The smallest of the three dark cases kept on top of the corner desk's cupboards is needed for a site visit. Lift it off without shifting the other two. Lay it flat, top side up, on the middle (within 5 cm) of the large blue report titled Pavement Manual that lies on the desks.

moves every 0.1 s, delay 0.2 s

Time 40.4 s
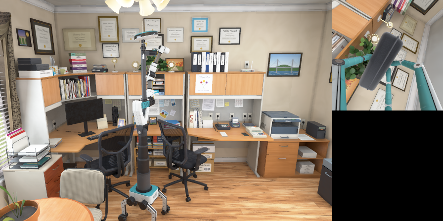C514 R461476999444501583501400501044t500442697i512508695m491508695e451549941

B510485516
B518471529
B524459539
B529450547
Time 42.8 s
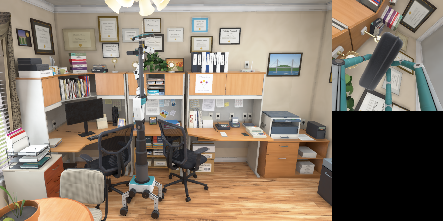C514 R392474999423500564500400500044t500442697i512508695m491508695e408549989

R501501497
R501507498e503508501
R501515497e503515500
R501522498e504523498
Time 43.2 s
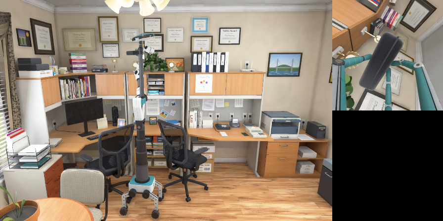C514 R392475999423500564500400500044t500442697i512508695m491508695e408549989

R502528497e501529502
R502534497e496534506
R501534497e497534505
R500532498e499533505
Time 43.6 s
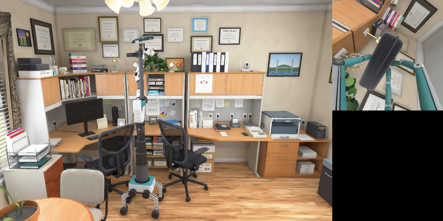C514 R392484999423500564500400500044t500442697i512508695m491508695e407557988

R500529497e502531502
R501529497e502531502
R501528497e503530501
R501528497e503530502
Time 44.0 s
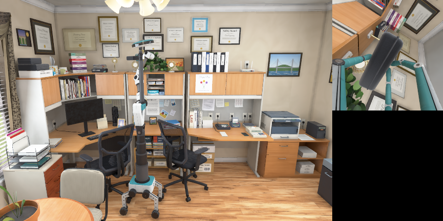C514 R392495999423500564500400500044t500442697i512508695m491508695e406568988

R500527497e504530502
R501527497e503530502
R501528497e503530502
R501527497e504529501
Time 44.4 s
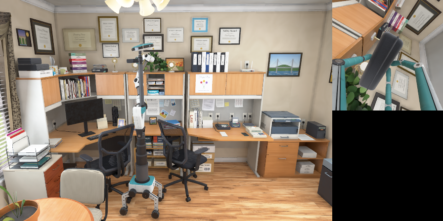C514 R392504999423500564500400500044t500442697i512508695m491508695e406577987

R502523497e508526498
R502516497e509520497
R503508496e507512499
Re503506503
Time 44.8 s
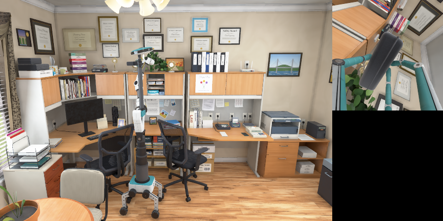C514 R392513999423500564500400500044t500442697i512508695m491508695e407585986

hold
hold
hold
hold
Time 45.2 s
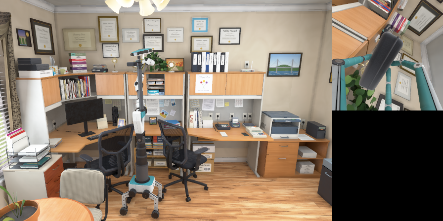C514 R392514999423500564500400500044t500442697i512508695m491508695e407586985

hold
R498501496501502501500
R494505495501505501500
R488512493501508501500
R481518491500511500500
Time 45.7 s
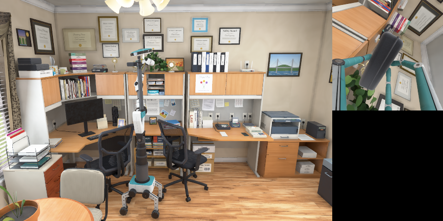C514 R392514999424500565500400500044t500442697i512508695m491508695e404587986

R476525488500514500500
R472533486500518500500
R467545483501521501500
R463557482501524501500
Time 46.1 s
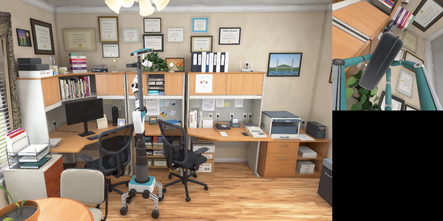C514 R387521999432500574500400500044t500442697i512508695m491508695e387597991

R464568482501525501500
R469575484500526500500
R476579486500526500500
R483581488500525500500
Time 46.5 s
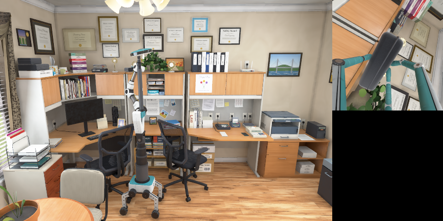C514 R376540999454499589501400499044t500442697i512508695m491508695e366624997

R489582489500524500500
R494583491500523500500e476594493
R500583493500523500500e473594479
R504584494499523500500e480594475
